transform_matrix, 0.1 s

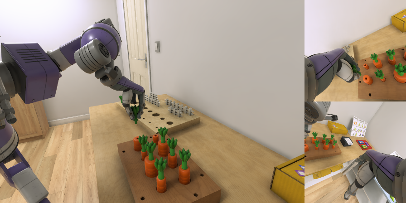R 355 16 282, 0 0 -100, 100 0 0, 96, tips 15 -12 123, 21 106 124, 4 106 125, -13 107 122. L 451 320 178, 0 0 -100, -25 -97 0, 4, tips 15 -35 124, 24 -54 125, 7 -53 126, -10 -43 55. Base. Camera 781 -59 391, -53 78 -32, 84 55 -5
right matrix: 0.000 1.000 0.001 0.355 1.000 0.000 -0.001 0.016 -0.001 0.001 -1.000 0.282; gripper: 0.096; thumb: 0.015 -0.012 0.123; index: 0.021 0.106 0.124; middle: 0.004 0.106 0.125; ring: -0.013 0.107 0.122
left matrix: 0.969 -0.248 -0.002 0.451 -0.248 -0.969 0.003 0.320 -0.002 -0.002 -1.000 0.178; gripper: 0.004; thumb: 0.015 -0.035 0.124; index: 0.024 -0.054 0.125; middle: 0.007 -0.053 0.126; ring: -0.010 -0.043 0.055
base: 0.000 0.000 0.000

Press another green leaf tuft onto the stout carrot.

left matrix: 0.968 -0.249 -0.001 0.451 -0.249 -0.968 0.002 0.320 -0.002 -0.002 -1.000 0.178; gripper: 0.000; thumb: 0.014 -0.044 0.121; index: 0.022 -0.048 0.123; middle: 0.006 -0.048 0.124
